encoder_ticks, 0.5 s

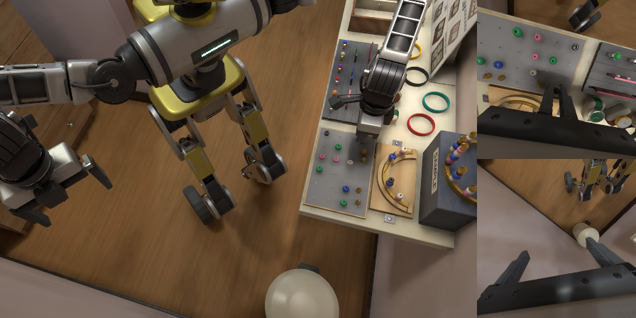R joints 36 116 -8 120 -56 104 -156, 252 -392 272, 0 0 -100, 0 100 0, 110. L joints 109 54 -115 117 -84 77 -81, 389 220 68, 0 0 -100, -63 78 0, 12. Torso joints 354. Base. Camera 627 -238 812, -43 20 -88, 56 82 -9
2453,3363,1959,3416,1411,3227,279,110,3291,2666,737,3382,1091,2920,1123,12,354,0,0,2048

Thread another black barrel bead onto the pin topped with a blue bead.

2455,3362,1956,3418,1409,3226,279,110,3295,2593,764,3143,1164,2967,951,9,355,0,0,2048
